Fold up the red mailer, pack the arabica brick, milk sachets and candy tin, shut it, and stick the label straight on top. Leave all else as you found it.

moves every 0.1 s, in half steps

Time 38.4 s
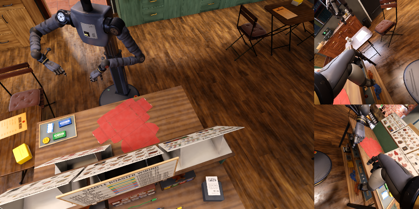C556 R298778519511599496592488463050t515503624i515591626m506544574r490540566l479539560e238736600 L363806526492600498597508522050t515497624i515409625m506456574r490460566l479461560e459777566

hold
hold
hold
hold
R501500502
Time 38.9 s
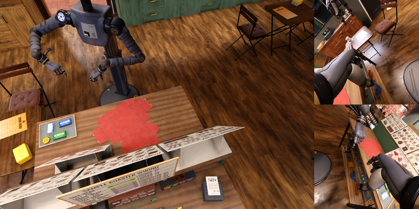C556 R298778519511599496592488463050t515503624i515591626m506544574r490540566l479539560e238736600 L363806526492600498597509522050t515497624i515409625m506456574r490460566l479461560e459777566

hold
hold
B500500500
B505500500
B518500500
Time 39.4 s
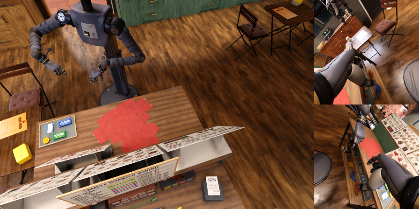C556 R299778519511599495592488464050t515503624i515591626m506544574r490540566l479539560e238736599 L363806525492600498597509523050t515497624i515409625m506456574r490460566l479461560e459777566

B533500497
B539499492
B534499491
B520499494
B507499499
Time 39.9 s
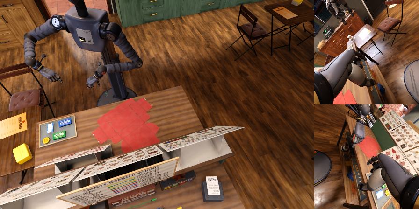C556 R293779501511599497592488464050t515503624i515591626m506544574r490540566l479539560e234736583 L358806508492600499597508523050t515497624i515409625m506456574r490460566l479461560e455778551

B504499513
B507499530
B512500544
R501506480 B517500555
B520500563
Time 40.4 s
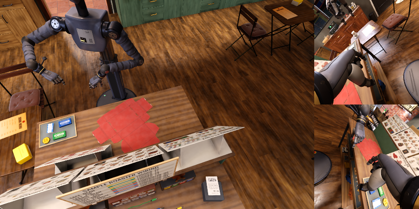C556 R303778490512599497596488475050t515503624i515591626m506544574r490540566l479539560e234736563 L367806505492600497594509534050t515497624i515409625m506456574r490460566l479461560e457777556

L502500499 B522501568
B523501574
L505498507 B523501576
B523501576
B523501574
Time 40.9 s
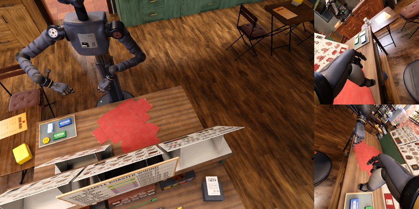C556 R327778467512599500599488498050t515503624i515591626m506544574r490540566l479539560e244736516 L385806496493600495583509555050t515497624i515409625m506456574r490460566l479461560e461777569

R500502497 B521501569
B518501561
B515500551
B512500539
R497498502 B508500527
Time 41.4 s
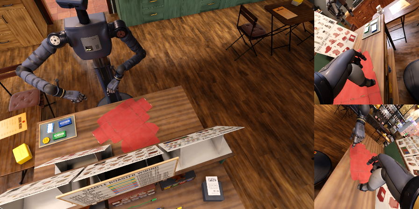C556 R355778450511599503597488522050t515503624i515591626m506544574r490540566l479539560e260736482 L405806492494600494568509573050t515497624i515409625m506456574r490460566l479461560e461777579

R496500501 L497500500 B504500513
R494500502 L496500501
L497498502
hold
hold
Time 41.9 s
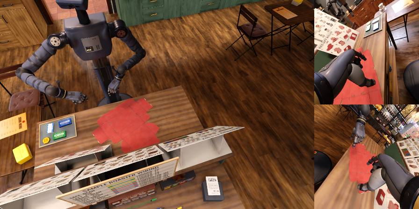C556 R357778449512599503596488524050t515503624i515591626m506544574r490540566l479539560e261736479 L406806492495600493566509575050t515497624i515409625m506456574r490460566l479461560e460777580

hold
hold
hold
hold
R530524498499498508500 L540490491505518494500
